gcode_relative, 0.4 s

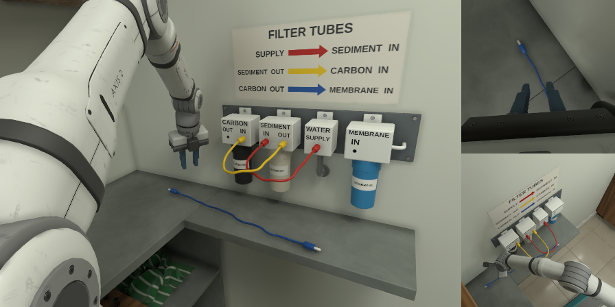R 642 427 143, 15 26 -95, 90 -43 2, 29. Camera 59 -200 483, 74 58 -35, 60 -80 -6

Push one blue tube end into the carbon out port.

G91 G1 X4.5 Y48.6 Z-47.3 A-2.1 B0.7 C15.5 S28.5
